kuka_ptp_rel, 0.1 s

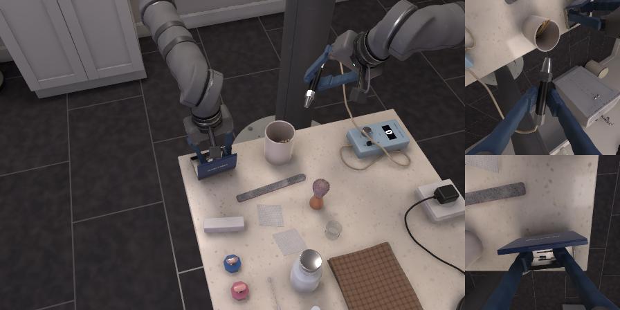R joints 69 14 -82 61 -135 98 -25, 613 -64 785, -4 5 -100, 67 -74 -7, 36. L joints 70 51 -72 108 -98 91 -150, 444 118 961, -22 -54 -81, 14 -84 53, 18. Camera 1153 206 1611, -55 -23 -80, -36 93 -2

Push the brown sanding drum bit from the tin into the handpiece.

R: PTP_REL {A1 0.01, A2 -0.05, A3 0.00, A4 -0.17, A5 0.03, A6 -0.03, A7 -0.10}
R: GRIP(35.9)
L: GRIP(0.0)
